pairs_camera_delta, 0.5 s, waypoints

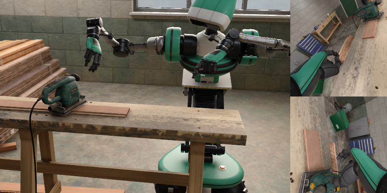R -269 -145 1527, -43 89 19, 50 40 -77, 58, tips 15 10 124, 24 84 125, 6 83 125, -10 40 66, -21 39 60. L 274 -88 1438, -15 95 28, 78 -6 62, 0, tips 33 -78 94, 29 -110 121, 5 -40 64, -10 -38 59, -22 -37 55. Camera 613, 1 -94 -35

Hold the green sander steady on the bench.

R: position x=-110 y=+32 z=-32 rotation rx=+0.9 ry=-33.7 rz=+9.0 grip=+1 thumb thumb_x=+0 thumb_y=+0 thumb_z=+0 index index_x=+0 index_y=+0 index_z=+0 middle middle_x=+0 middle_y=+0 middle_z=+0 ring ring_x=+0 ring_y=+0 ring_z=+0 little little_x=+1 little_y=+0 little_z=+0 | L: position x=+19 y=+54 z=+100 rotation rx=-4.7 ry=+29.0 rz=+15.6 thumb thumb_x=+0 thumb_y=+0 thumb_z=+0 index index_x=+0 index_y=+0 index_z=+0 middle middle_x=+0 middle_y=+0 middle_z=+0 ring ring_x=+0 ring_y=+1 ring_z=+1 little little_x=+0 little_y=+0 little_z=+0
